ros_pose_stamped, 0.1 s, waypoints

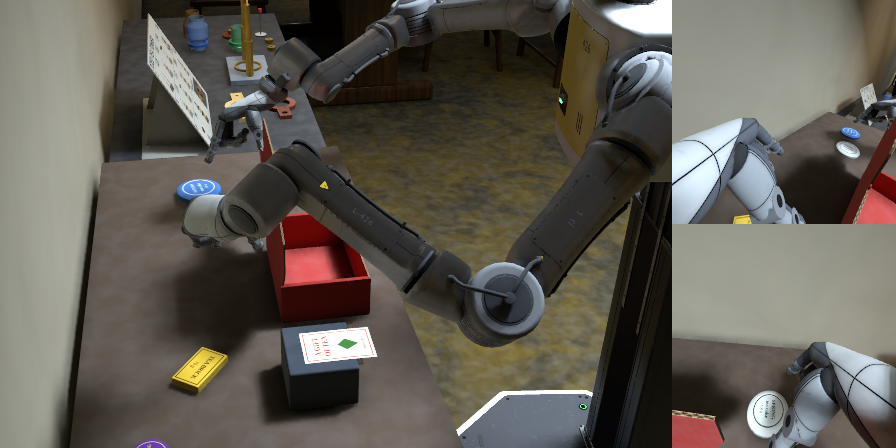R 737 -219 151, 7 41 -91, 98 -19 -2, 73, tips 9 -10 133, 17 111 135, 6 47 81, -11 44 72. L 718 218 237, -16 -58 -80, -95 32 -3, 58, tips 10 1 134, 16 -101 137, 7 -47 80, -11 -44 71. Base. Camera 585 1376 948, -3 -86 -51, -100 3 1
right_pose: {position: {x: 0.7374, y: -0.2192, z: 0.1510}, orientation: {x: -0.757, y: -0.619, z: -0.157, w: 0.139}}
right_gripper: {position: 0.0728}
right_thumb: {thumb_x: 0.0087, thumb_y: -0.0101, thumb_z: 0.1330}
right_index: {index_x: 0.0167, index_y: 0.1106, index_z: 0.1348}
right_middle: {middle_x: 0.0064, middle_y: 0.0471, middle_z: 0.0806}
right_ring: {ring_x: -0.0111, ring_y: 0.0437, ring_z: 0.0716}
left_pose: {position: {x: 0.7177, y: 0.2181, z: 0.2373}, orientation: {x: 0.550, y: -0.773, z: 0.198, w: 0.247}}
left_gripper: {position: 0.0584}
left_thumb: {thumb_x: 0.0102, thumb_y: 0.0005, thumb_z: 0.1340}
left_index: {index_x: 0.0164, index_y: -0.1011, index_z: 0.1372}
left_middle: {middle_x: 0.0066, middle_y: -0.0469, middle_z: 0.0800}
left_ring: {ring_x: -0.0107, ring_y: -0.0437, ring_z: 0.0714}
base: {forward: 0.0000, left: 0.0000, turn_left: 0.000}

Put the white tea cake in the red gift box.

right_pose: {position: {x: 0.7558, y: -0.2244, z: 0.1049}, orientation: {x: -0.735, y: -0.645, z: -0.152, w: 0.145}}
right_gripper: {position: 0.0730}
right_thumb: {thumb_x: 0.0088, thumb_y: -0.0099, thumb_z: 0.1331}
right_index: {index_x: 0.0166, index_y: 0.1124, index_z: 0.1348}
right_middle: {middle_x: 0.0063, middle_y: 0.0468, middle_z: 0.0810}
right_ring: {ring_x: -0.0111, ring_y: 0.0438, ring_z: 0.0715}
left_pose: {position: {x: 0.7371, y: 0.2430, z: 0.1934}, orientation: {x: 0.547, y: -0.789, z: 0.170, w: 0.221}}
left_gripper: {position: 0.0590}
left_thumb: {thumb_x: 0.0100, thumb_y: 0.0006, thumb_z: 0.1340}
left_index: {index_x: 0.0156, index_y: -0.1053, index_z: 0.1358}
left_middle: {middle_x: 0.0066, middle_y: -0.0469, middle_z: 0.0796}
left_ring: {ring_x: -0.0101, ring_y: -0.0438, ring_z: 0.0715}
base: {forward: 0.0000, left: 0.0001, turn_left: 0.000}
